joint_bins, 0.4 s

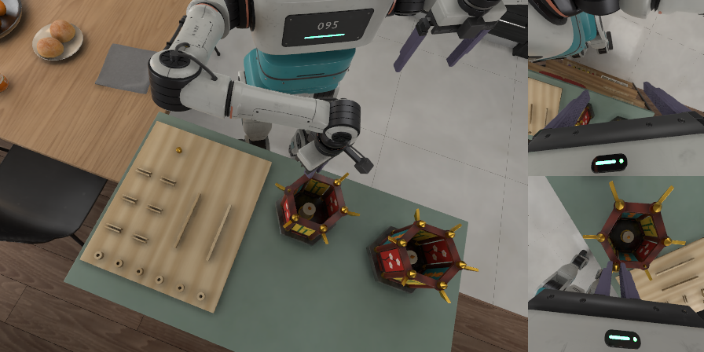R joints 111 21 -101 98 -70 84 48, 427 -54 1036, -1 0 -100, 43 -90 0, 17. L joints 125 61 -73 129 136 -112 81, 241 236 1183, 0 0 -100, 0 100 0, 128. Torso joints 389. Base. Camera 674 -260 1772, -32 10 -94, 16 99 5

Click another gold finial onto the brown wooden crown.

127 128 127 129 127 127 128 0 128 128 128 128 128 128 128 255 128 128 128 128
